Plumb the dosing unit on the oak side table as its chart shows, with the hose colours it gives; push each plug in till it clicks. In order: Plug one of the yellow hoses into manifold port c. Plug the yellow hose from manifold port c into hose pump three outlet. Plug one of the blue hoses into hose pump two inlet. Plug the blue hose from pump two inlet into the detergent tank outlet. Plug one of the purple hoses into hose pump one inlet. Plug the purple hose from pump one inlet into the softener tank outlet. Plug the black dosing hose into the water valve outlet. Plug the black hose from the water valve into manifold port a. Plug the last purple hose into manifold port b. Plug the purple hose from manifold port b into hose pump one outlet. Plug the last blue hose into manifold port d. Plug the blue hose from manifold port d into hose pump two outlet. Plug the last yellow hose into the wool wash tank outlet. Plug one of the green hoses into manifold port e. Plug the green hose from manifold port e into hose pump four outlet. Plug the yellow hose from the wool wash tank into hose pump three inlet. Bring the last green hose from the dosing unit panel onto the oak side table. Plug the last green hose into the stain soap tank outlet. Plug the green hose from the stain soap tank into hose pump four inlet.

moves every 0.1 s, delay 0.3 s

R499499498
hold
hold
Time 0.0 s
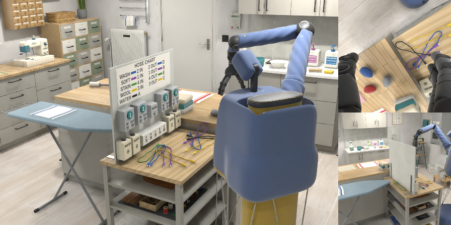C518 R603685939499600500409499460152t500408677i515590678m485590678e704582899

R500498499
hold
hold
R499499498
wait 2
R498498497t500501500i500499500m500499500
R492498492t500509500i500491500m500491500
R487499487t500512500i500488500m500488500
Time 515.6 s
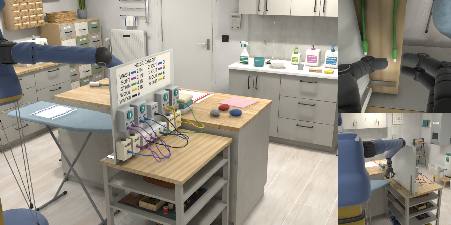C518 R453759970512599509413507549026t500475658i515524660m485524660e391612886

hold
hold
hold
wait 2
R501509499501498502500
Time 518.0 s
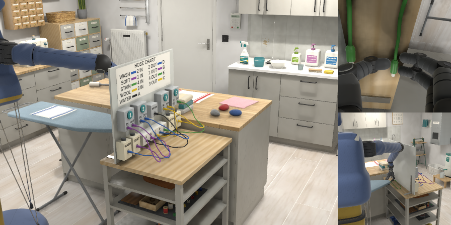C518 R454774970504599513409498542014t500481658i515517658m485517660e389624892

Ri500497501m500501499
Ri500497501
Ri500497502
Ri500497502
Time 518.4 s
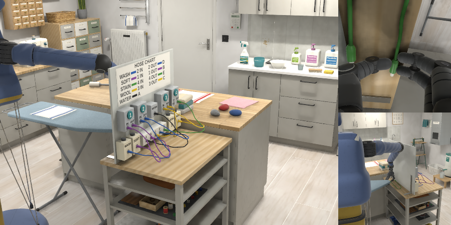C518 R454774970504599513409498542010t500482658i515514658m485515660e389624892

Ri500497502
Ri500497502
Ri500497501
Ri500496501
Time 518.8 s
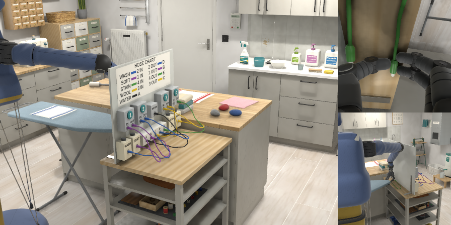C518 R454774970504599513409498542010t500481658i515512659m485515660e389624892

hold
hold
Ri500496501
Rt500503499i500499500m500498499
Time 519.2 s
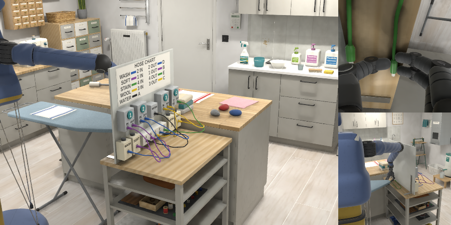C518 R454774970504599513409498542009t500481658i515509659m485516660e389624892

Rt500508496i500496498m500494497
Rt500513493i500492496m500490495
Rt500513493i500491496m500490495
hold
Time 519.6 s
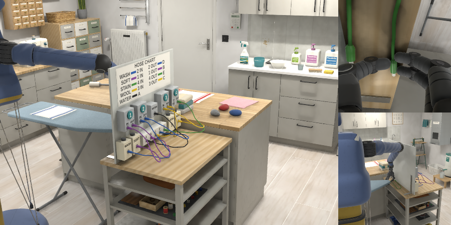C518 R454774970504599513409498542008t500481658i515509659m485515660e389624892

Rt500511495
Rm500490495
Ri500490496
hold
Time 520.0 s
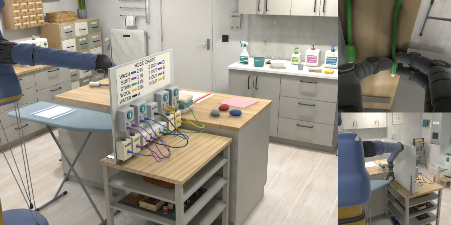C518 R454774970504599513409498542004t500485657i515509658m485514659e389624892

hold
hold
hold
hold
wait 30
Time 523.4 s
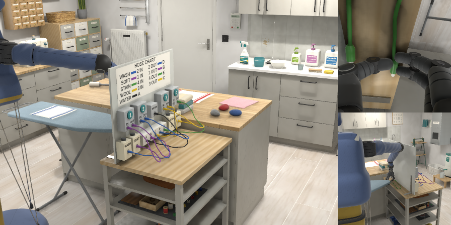C518 R454774970504599513409498542004t500485657i515509658m485514659e389624892

R499493499
R498482499t500510495i500491497m500491496
R496467501t500508496i500492497m500492497e503481494
R492456503t500506498i500494498m500494498
R490449502t500507497i500494497
R489446498500500500500t500508496i500493496m500493497
R489445494501501500500t500509495i500492495m500492496
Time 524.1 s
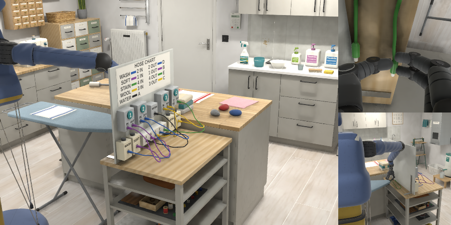C518 R454766970505599513409499542004t500485658i515509660m485513660e391615887

R488446491502502499500i500491495
R487446489502502499500
R487446489501501499500e497473472
R488446490501501500500e495473475
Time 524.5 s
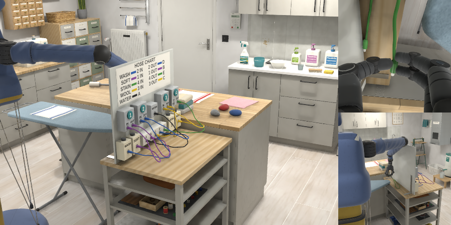C518 R449743968506599515410499543004t500484658i515509661m485513660e391603873

R487446490501502500500e494476473
R487448488501502499500e493482471
R488443490502502499500
R488446489501502500500
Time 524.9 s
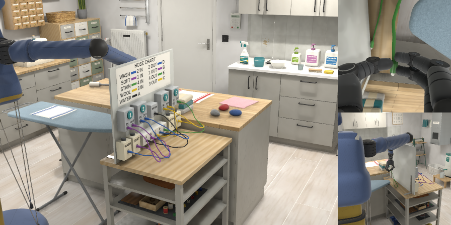C518 R445723965509598518411500545004t500484658i515508661m485513660e390594862

R489446490501502500500
R489446492502501499500e492486479
R489446492502501499500e492486481
R490445492501501499500e492487482
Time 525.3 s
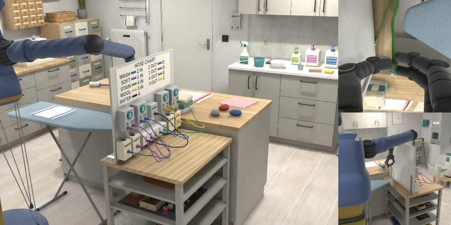C518 R440698959512597521412500548003t500485658i515508660m485513660e385585845

R490444492501501499500e492488483
R491445493502501499500e492487485
R491445493502502499500
R491444493502502499500
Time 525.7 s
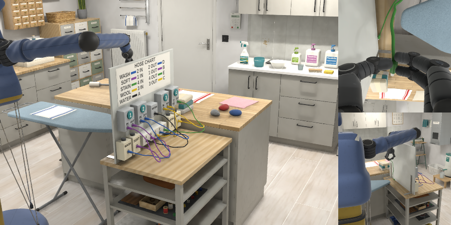C518 R436676955514596524413501550003t500485658i515508660m485512659e381579835

R491444494502501499500
R491445494502501499500
R491445494501501499500e494486494
R491445494501501499500e494485495
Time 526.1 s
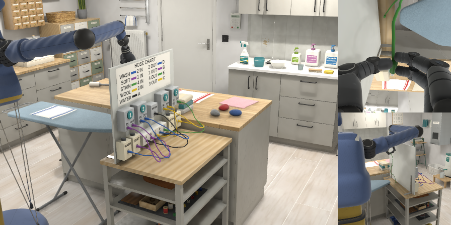C518 R432653952517595528414501552003t500485658i515508660m485512659e377575828

R491445494502501499500e494486495
R491449494502501499500e494487495
R492453494502501499500e492481496
R488454498501501499500e490474497
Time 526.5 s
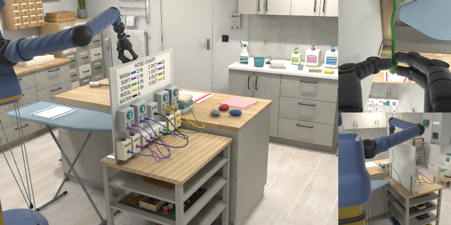C518 R429630949520593530415501553003t500485658i515508660m485512659e374569825

R481453502501502499500t500508496i500493496m500494498e489469499
R472458510501502499500t500507497i500494497m500495498e487465501
R463468518500502500500t500508496i500494496m500494498e488466505
R462479520500502500500t500507496i500494496m500495498e493475509
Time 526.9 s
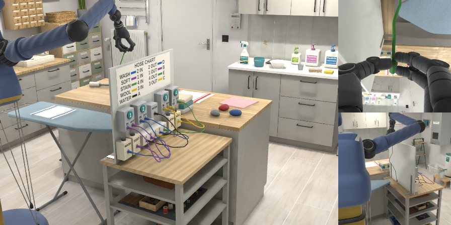C518 R426613947521592533416500554003t500485658i515508660m485512659e371562823

R470487517500502500500i500493496m500494498
R481493511t500508496
Rt500507496
R497498500500500501500m500495498
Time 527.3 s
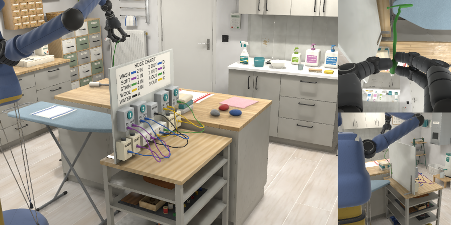C518 R411599954524591533418501557003t500485659i515508661m485512659e366546826

hold
hold
hold
hold
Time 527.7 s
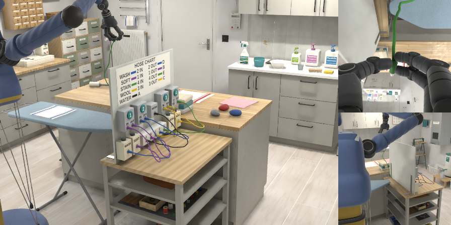C518 R409598956523591533418500558003t500485659i515508661m485512660e366546827

R497498502
hold
hold
hold
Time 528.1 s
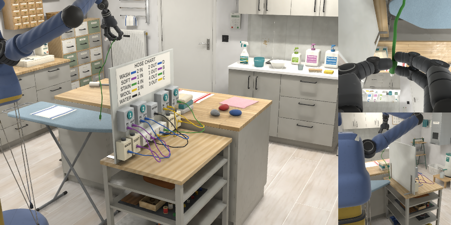C518 R408598956523591533418500558003t500485659i515508661m485512659e366545827

hold
hold
hold
hold
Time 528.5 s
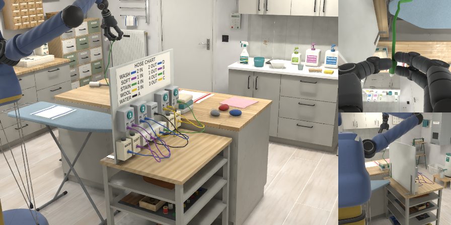C518 R408598957523591533418500558003t500485659i515508661m485512659e366545827

hold
hold
hold
hold
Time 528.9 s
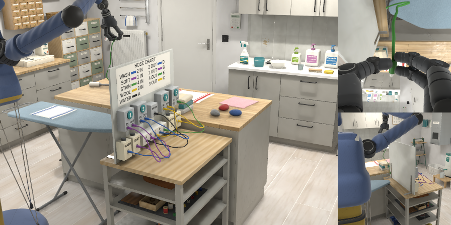C518 R408598957523591533418500558002t500485658i515508661m485511659e366545827

hold
R488498508
R477498517500501500500
R466499525e501488515
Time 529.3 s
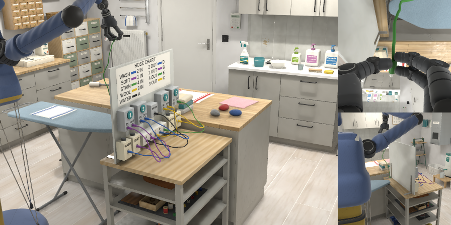C518 R408598957523591533418500558002t500485658i515508661m485511659e366545827

R459500530500501500500m500495498e498482518
R456499533500501500500t500508496i500493496m500494498e493473520
R455500533500502500500t500509495i500492495m500493497e492472523
R455499533t500510495e495477526
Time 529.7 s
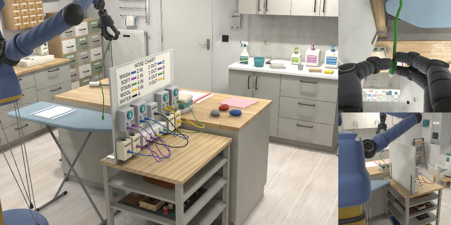C518 R398598964524591532419500559002t500485659i515508661m485511659e366539834

R456500532500501501500i500491495e498482528
R457500532501501501500e498483530
R456499534501501501500e497483532
R455499533500501501500e496482535
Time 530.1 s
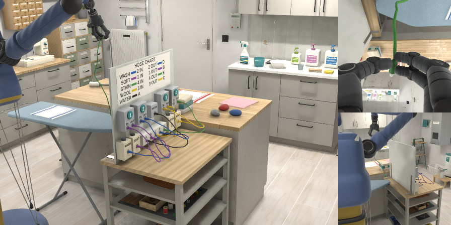C518 R380598979526591531421501561003t500485659i515508661m485512660e363526847

R454499533500501501500e495483537
R454499533501501500500e493483538
R455499533501501500500e492484539
R456499533500501501500e491485541
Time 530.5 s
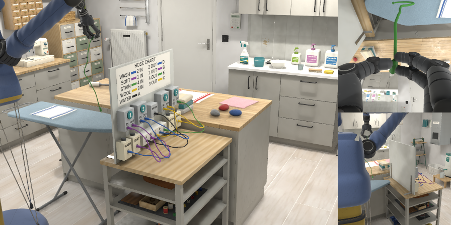C518 R364598991526591531422501563003t500485659i515508661m485512660e360519859

R456500533500501501500e489486542
R456499534501501501500e487486542
R456499533501501501500e486487542
R455499532500502500500e485489543
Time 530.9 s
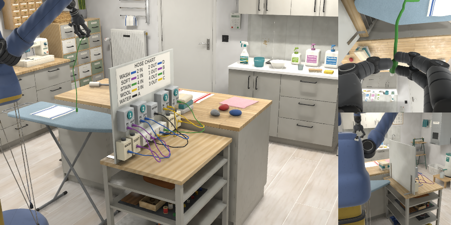C518 R345599999527591530423501564003t500485659i515508661m485513661e355510877

R455499532t500509495i500492495m500493496e483491544
R455499533500501500500t500510495i500491495m500492496e481491543
R456499533501501501500i500491494e480491542
R456500533501501501500t500507496i500493496m500494497e478493543
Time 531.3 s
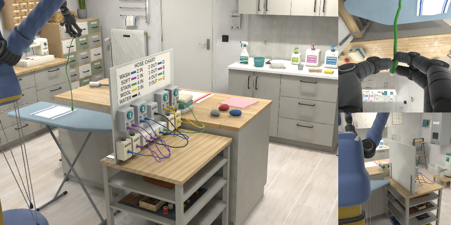C518 R325599999528591530425501567003t500485659i515508661m485513661e345501902

R456500533500501500500t500508496m500493497e476495543
R456500533500501500500m500494497e474497543
R456499533501502500500e473497541
R457499532e473498540
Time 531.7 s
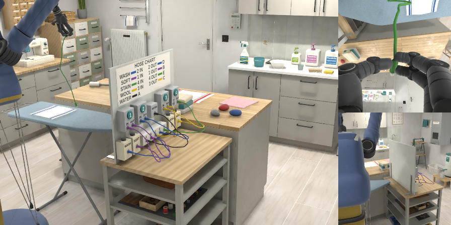C518 R306599999528591529427501568003t500485659i515508662m485513661e333497922

R458500530500501500500e473500537
R466499524e478501529
R476499517501501500500e485502520
R488499508e495502510
